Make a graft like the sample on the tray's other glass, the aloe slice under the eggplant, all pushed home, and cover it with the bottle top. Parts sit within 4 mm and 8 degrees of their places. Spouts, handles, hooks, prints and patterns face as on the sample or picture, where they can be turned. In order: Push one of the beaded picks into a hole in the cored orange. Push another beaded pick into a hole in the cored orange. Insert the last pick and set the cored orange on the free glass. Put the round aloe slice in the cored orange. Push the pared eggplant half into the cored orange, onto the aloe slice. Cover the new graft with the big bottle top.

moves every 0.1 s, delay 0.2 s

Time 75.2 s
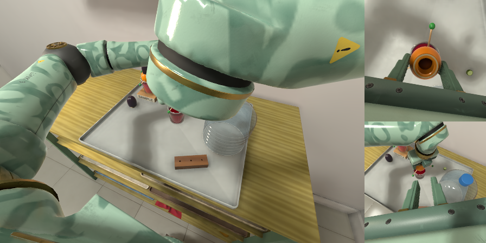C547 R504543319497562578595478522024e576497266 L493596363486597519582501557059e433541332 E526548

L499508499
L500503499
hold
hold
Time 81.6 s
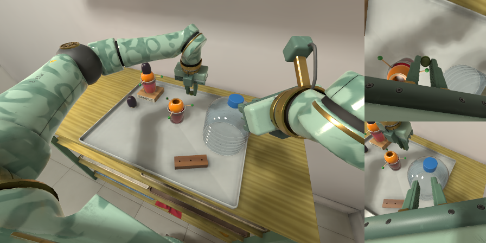C547 R542557315496562578595478522024e611510250 L503588370508597521594500465020e434539333 E526548

L479495482499504501500
L488499490499503501500
L495501495
hold
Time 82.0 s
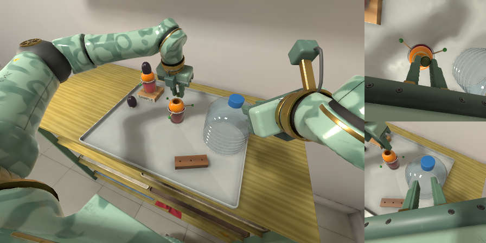C547 R542557315497562578595477522024e611510249 L495587363509598520592500460020e422537330 E526548

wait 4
L500499500
hold
L500500500
hold
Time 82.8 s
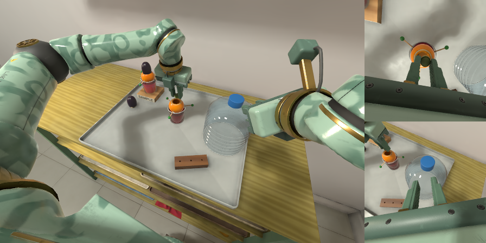C547 R542556315497562578595477522024e611510249 L495587363509598520592500460020e422537330 E526548

hold
L499502499
L498506499
L497510499
L497512499
L498509500
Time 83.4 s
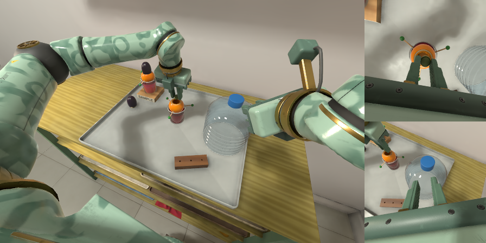C547 R542557315497562578595477522024e611510249 L494590363509598520592500460020e421539330 E526548

L499506499
L499503499
hold
L500499500
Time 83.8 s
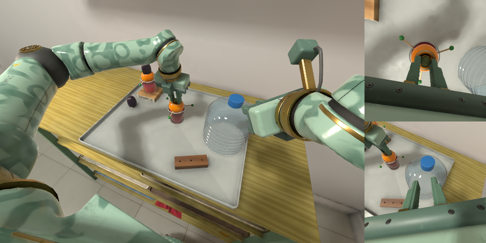C547 R542556315497562578595477522024e611510249 L493593363508598520592500460020e421540329 E526548

hold
L500499500500500499509
hold
hold
hold
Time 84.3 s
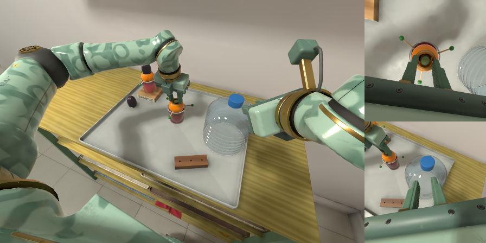C547 R542557315497562578595477522024e611510249 L493593363509598520592499460029e420541329 E526548

L500499499500500500504
L497497500500499500500
L492495502501497500506
L481494507501493500500
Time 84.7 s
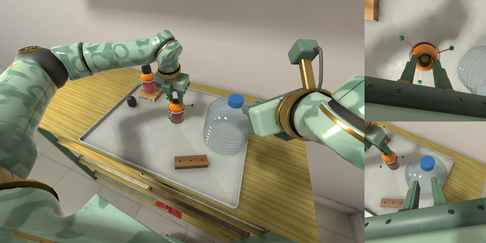C547 R542557315497562578595477522024e611510249 L492592363509598520592499461039e420540329 E526548

L470495512502489500505
L460500515502486500500
L454504517502484500506
L453506517503483500500
